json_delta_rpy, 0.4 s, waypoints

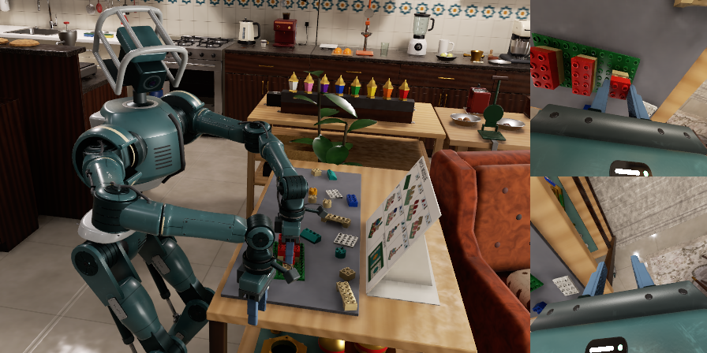R 524 -379 85, 0 0 -100, -5 -100 0, 43. L 525 -96 69, 0 0 -100, 23 -97 0, 30. Base. Camera 790 -1253 811, -26 88 -39, 95 30 3

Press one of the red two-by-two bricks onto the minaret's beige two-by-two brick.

{"right": {"position": {"x": -0.1, "y": -0.1, "z": -0.1}}, "left": {"position": {"x": -2.5, "y": 1.5, "z": -12.3}, "rotation": {"roll": 0.4, "pitch": -0.3, "yaw": 0.0}, "grip": 0.18}, "base": {"forward": 0.2, "left": 0.1, "turn_left": 0.0}}
